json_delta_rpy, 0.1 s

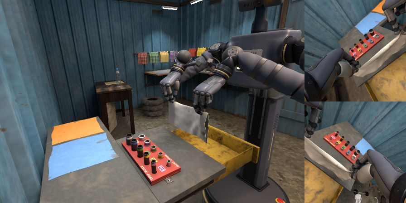R 536 -104 983, 3 1 -100, 99 15 3, 0, tips 15 30 124, 24 43 123, 7 43 124, -10 43 56, -22 42 51. L 525 81 983, 0 -5 -100, -99 16 0, 0, tips 12 -44 124, 25 -49 125, 6 -57 125, -10 -43 56, -22 -42 51. Base. Camera 974 495 1207, -47 -83 -29, -86 50 -5

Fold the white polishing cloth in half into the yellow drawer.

{"right": {"position": {"x": -10.8, "y": -0.8, "z": -6.2}}, "left": {"position": {"x": -11.2, "y": -0.7, "z": -6.7}}}
